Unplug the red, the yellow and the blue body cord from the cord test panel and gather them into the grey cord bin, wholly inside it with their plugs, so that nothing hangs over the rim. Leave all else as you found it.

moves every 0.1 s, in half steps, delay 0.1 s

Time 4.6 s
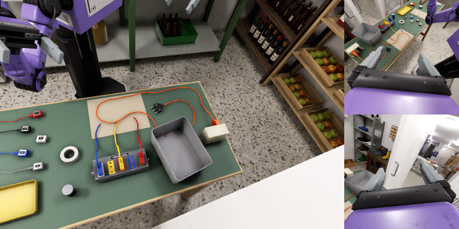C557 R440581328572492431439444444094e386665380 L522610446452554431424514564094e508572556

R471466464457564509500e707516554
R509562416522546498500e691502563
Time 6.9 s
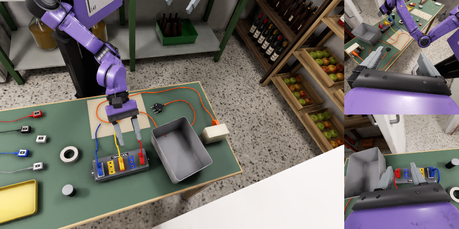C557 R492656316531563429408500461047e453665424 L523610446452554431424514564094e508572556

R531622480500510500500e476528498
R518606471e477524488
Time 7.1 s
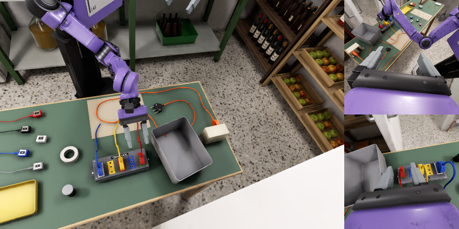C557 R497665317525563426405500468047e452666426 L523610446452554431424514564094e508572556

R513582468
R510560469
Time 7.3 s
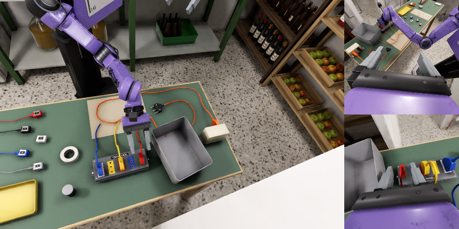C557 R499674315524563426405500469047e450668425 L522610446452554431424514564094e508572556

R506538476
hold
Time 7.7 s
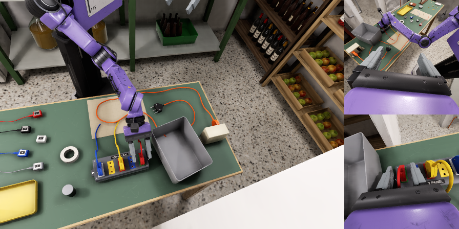C557 R501682311524563426405500470047e449669422 L523610446452554431424514564094e508572556

hold
R500502500500500500477
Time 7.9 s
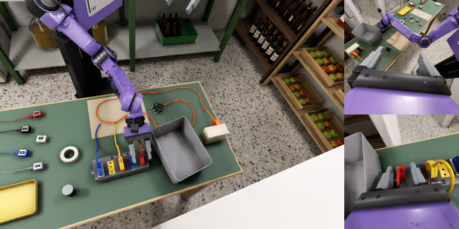C557 R501682310524563426405500469047e449669422 L522609446452554431424514564094e508572556

R500502500500500500460
R500504500500500500467
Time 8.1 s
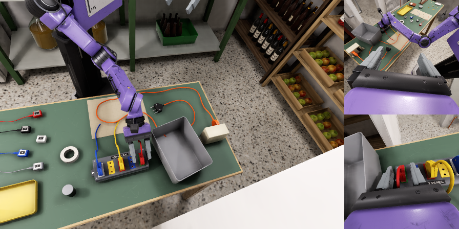C557 R501682310524563426405500469033e449669422 L522609446452554431424514564094e508572556

hold
hold
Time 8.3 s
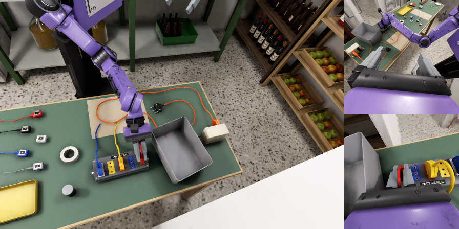C557 R501682310524563426405500470014e449669422 L523610446452554431424514564094e508572556

R500502500
R499494502
R498488504
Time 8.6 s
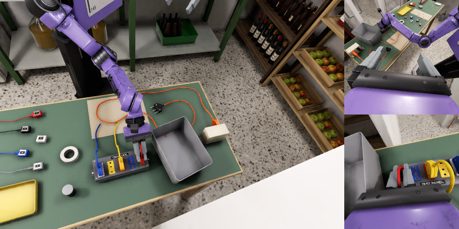C557 R501682310524563426405500469014e449669422 L522610446452554431424514564094e508572556

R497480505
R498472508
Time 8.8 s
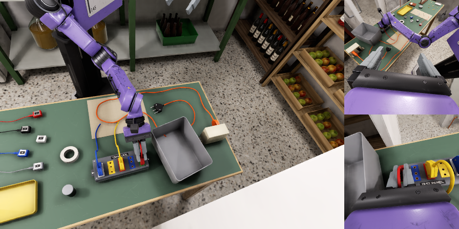C557 R501682310524563426405500469014e449669423 L523610445451554431424514564094e508572556

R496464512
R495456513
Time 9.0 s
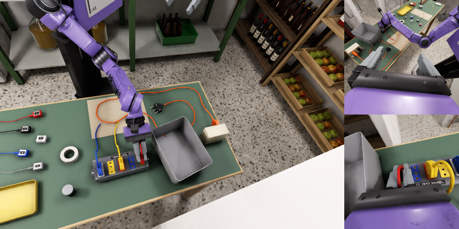C557 R501682310524564427405500469014e449669423 L523610445451554431424514564094e508572556

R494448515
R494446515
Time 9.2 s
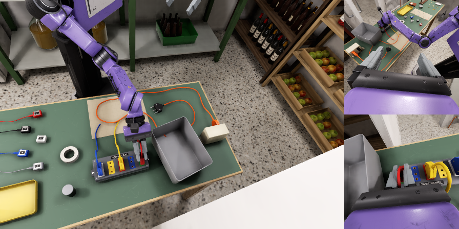C557 R500678311524563426405500469016e449669423 L523610445451554431424514564094e508572556

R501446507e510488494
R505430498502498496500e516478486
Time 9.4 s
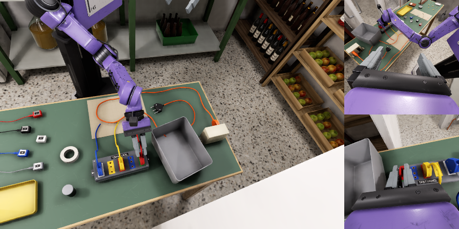C557 R500674313524562426405500469016e450668424 L522609447452554431424514564094e508572556

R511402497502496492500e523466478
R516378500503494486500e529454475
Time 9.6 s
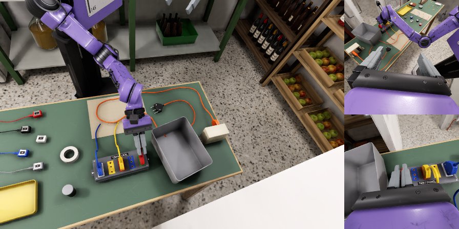C557 R500671312524563426405501469008e451666423 L522610446452554431424514564094e508572556

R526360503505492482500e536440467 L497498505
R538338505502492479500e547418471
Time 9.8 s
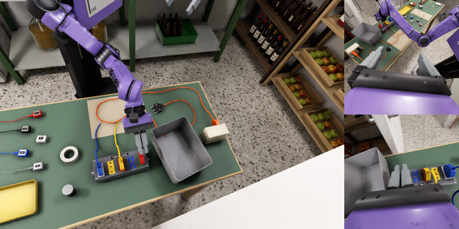C557 R502664311528564428405505468008e453664421 L523610444451554431424513564094e508572556

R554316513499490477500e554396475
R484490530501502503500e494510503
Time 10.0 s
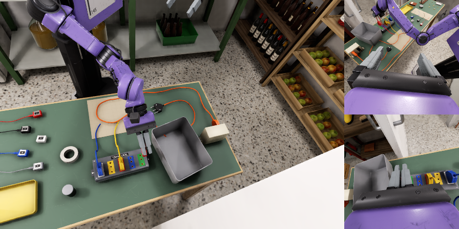C557 R505652309533562429407510466008e455660418 L523610443451554432424513564094e508573556

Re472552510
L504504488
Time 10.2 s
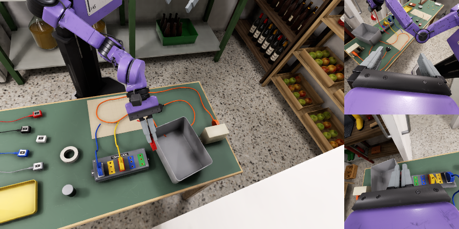C557 R506646314534562429407511465008e459652417 L522609448452553431424515564094e508572556

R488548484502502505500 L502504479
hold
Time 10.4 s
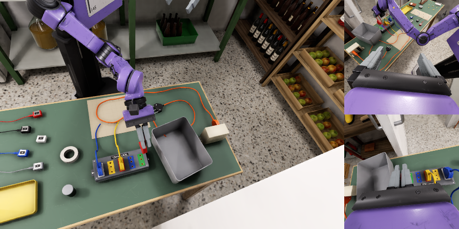C557 R503656312530564429406508467008e455660419 L523610445452554431424514564094e507573557

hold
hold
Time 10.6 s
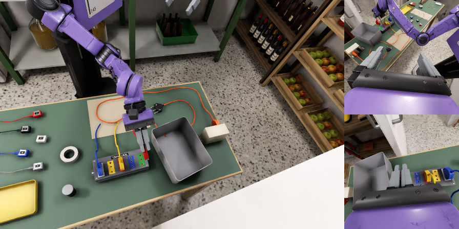C557 R503657311530564430406508467008e455661418 L522610445451554431425514564094e508573556

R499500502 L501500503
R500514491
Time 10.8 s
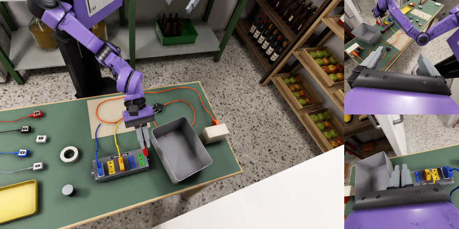C557 R503656313530564429406507467008e455661418 L522609447452554431424514564094e508573556

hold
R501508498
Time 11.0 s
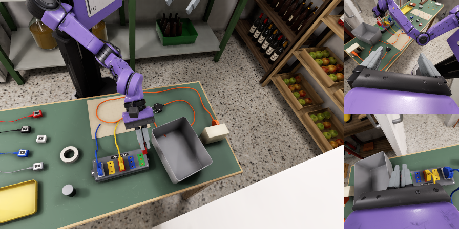C557 R503658312530564430406507467008e455661418 L523610445452554431424514564094e508573556

R502510501
hold
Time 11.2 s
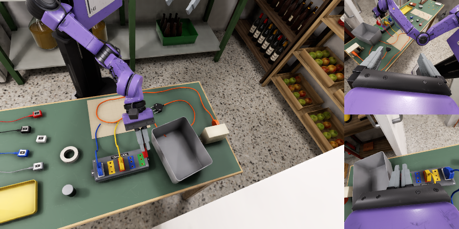C557 R503658312530564429406507467008e455661418 L522610446452554431424514564094e508573556

hold
hold
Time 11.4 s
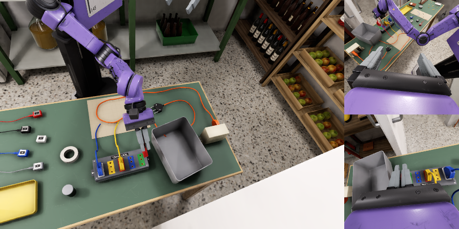C557 R503659312530564429406507467008e454661418 L523610446452554431424514564094e508573556

hold
hold
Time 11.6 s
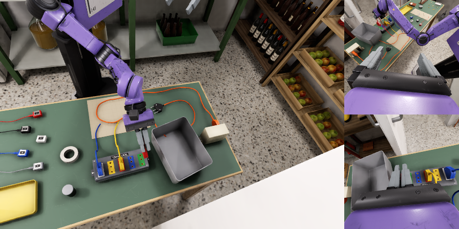C557 R503660311530564430406507467008e454661418 L523610446452554431424514564094e508573556

hold
hold
